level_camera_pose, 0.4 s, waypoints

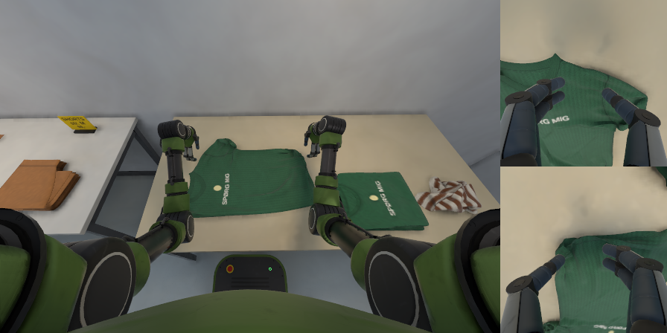R 295 700 548, 0 100 -1, 17 -1 -98, 55, tips 0 -37 145, 12 35 146, -12 36 146. L -275 698 527, 0 100 0, 18 0 98, 55, tips 0 36 146, 12 -35 147, -12 -36 147. Base. Head 0 57. Camera 1606, 0 84 54, 100 0 0
R574675387500600499517499402055t500500500i500500500m500500500 L431675382500600500518500598055t500500500i500500500m500500500 B500500500 E500500

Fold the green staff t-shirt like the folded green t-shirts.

R555693387500600499521499402055 L436693378499600499514501599055 E499500
